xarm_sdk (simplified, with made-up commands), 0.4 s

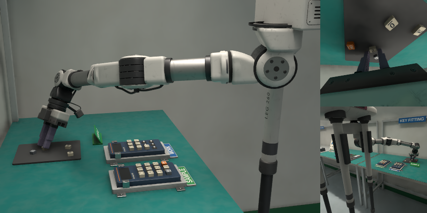R 802 -447 29, 41 21 -89, -45 89 0, 24. Base. Camera 844 863 508, -32 -91 -27, -94 33 0
arm.set_servo_cartesian([801.7, -447.5, 28.6, 179.8, 27.5, -153.3])
arm.set_gripper_position(185)
base.move(0.0, 0.0, 0.0)

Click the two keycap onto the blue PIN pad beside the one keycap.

arm.set_servo_cartesian([801.6, -447.6, 27.6, 179.8, 27.5, -153.3])
arm.set_gripper_position(0)
base.move(-0.2, -0.2, 0.0)
